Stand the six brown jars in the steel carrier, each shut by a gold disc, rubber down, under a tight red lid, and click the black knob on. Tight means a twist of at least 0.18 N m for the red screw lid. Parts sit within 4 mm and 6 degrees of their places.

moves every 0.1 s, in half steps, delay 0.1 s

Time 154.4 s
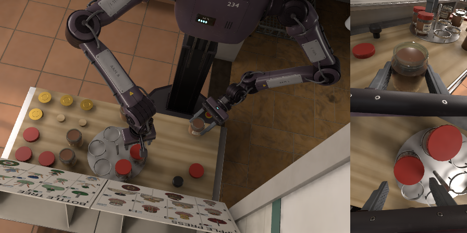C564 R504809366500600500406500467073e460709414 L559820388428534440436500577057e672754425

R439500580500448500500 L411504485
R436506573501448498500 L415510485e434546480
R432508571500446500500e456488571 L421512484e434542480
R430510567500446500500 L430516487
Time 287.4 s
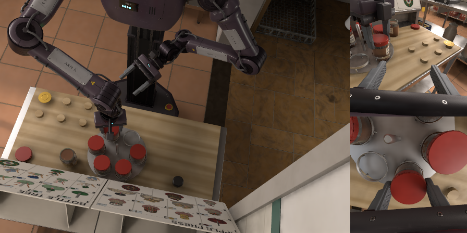C564 R479819381500600500401500483058e419718410 L491806423428534440436500577079e604760435

hold
R498502503500500500515
hold
hold
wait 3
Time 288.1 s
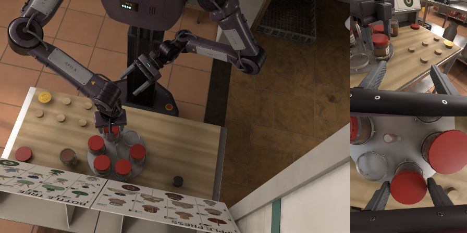C564 R479819382500600500401500483073e419718410 L491806423428534440436500577079e604760435

R499494502
R499470502
R495444504
R477428514500504500500e468458510
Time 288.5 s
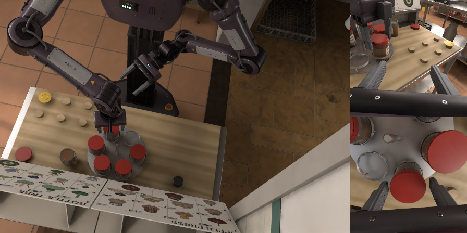C564 R479817381500600500401500483073e418717410 L491806423428534440436500577079e604760435

R454426528500510500500
R431442539500512500500
R417468547500512500500e427460546 Le499498497
R410492550500512500500e432466552
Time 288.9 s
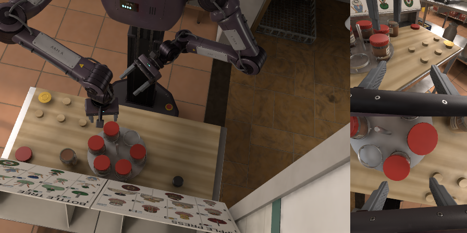C564 R470802386500600500401500489073e407709416 L492806423428534440436500577079e604760435

R410510550502512501500e430492560
R412524551502510501500e430506567
R415530551500510500500
R416534549500512500500
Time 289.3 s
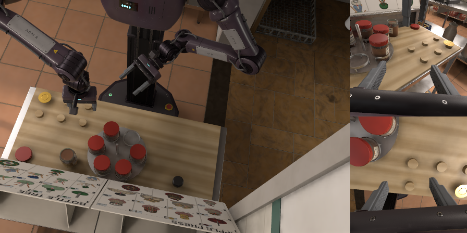C564 R450804397500600500400500498073e391705429 L491806424428534440436500577079e604760435

R416540549500512500500
R417542547500512500500
R419544546502512501500
R420544545500512500500
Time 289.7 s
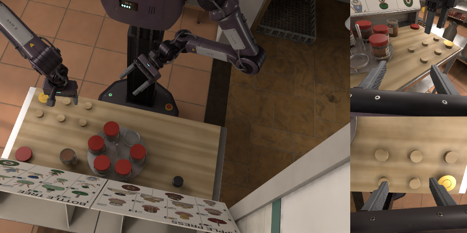C564 R431812407500600500400500507073e379709446 L491806424428534440436500577079e604760435

R420544545499512502500
R426538543499510502500
R437530536500508500500
R462516523500506500500
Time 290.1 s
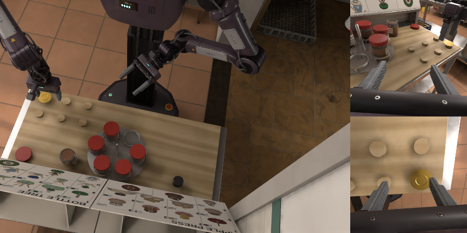C564 R414822416500600500401500515073e373712463 L491806424428534440436500577079e604760435

hold
hold
R504498500
hold
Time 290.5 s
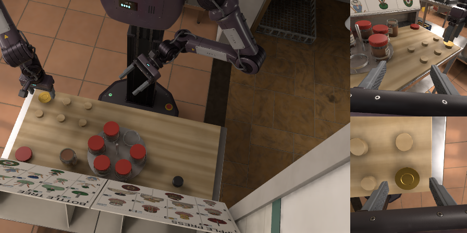C564 R409824419500600500402500518073e372712468 L491806424428534440436500577079e604760435

hold
R503498502
hold
hold
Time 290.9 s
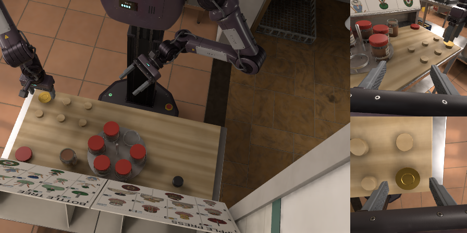C564 R409824419500600500402500518073e372712468 L491806424428534440436500577079e604760435

hold
R504516500
R506532501
R503532502
R502520501
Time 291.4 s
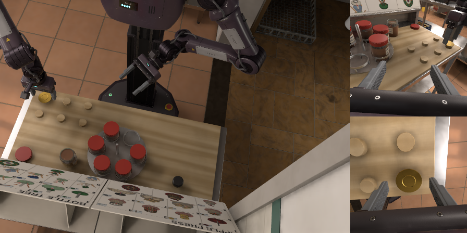C564 R409828419500600500402500518073e373713465 L491806424428534440436500577079e604760435

R502508501
R502502504
hold
hold
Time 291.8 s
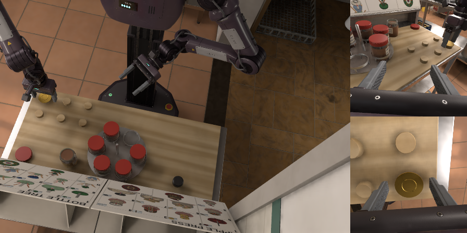C564 R409831419500600500402500518073e373714464 L491806424428534440436500577079e604760435

R502498501500500500463
hold
hold
hold
hold
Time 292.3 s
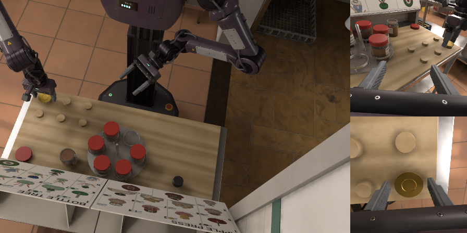C564 R409831419500600500402500518060e373714464 L491806424428534440436500577079e604760435

hold
R504494498
R511474483
R520456463
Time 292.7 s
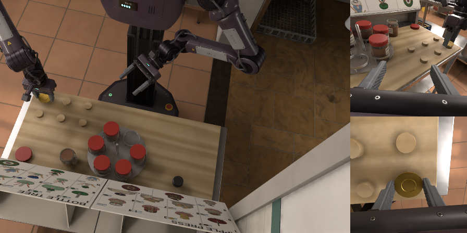C564 R410830418500600500402500518050e373714464 L491806424428534440436500577079e604760435

R532454440e515486441
R542460418
R545466408
R547470409
